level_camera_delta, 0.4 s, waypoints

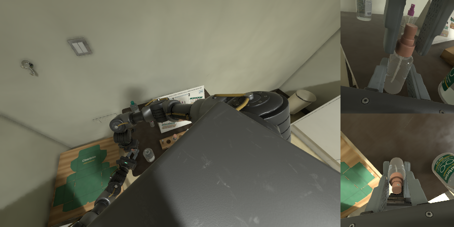R -255 775 255, 0 100 0, 100 0 -6, 32. L -255 826 261, 29 22 93, 95 0 -30, 31. Base. Head -44 54. Camera 864, 0 81 58, 100 0 0

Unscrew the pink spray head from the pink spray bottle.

R500500500500513500481 L500500500500500500490 B500500500 E501500
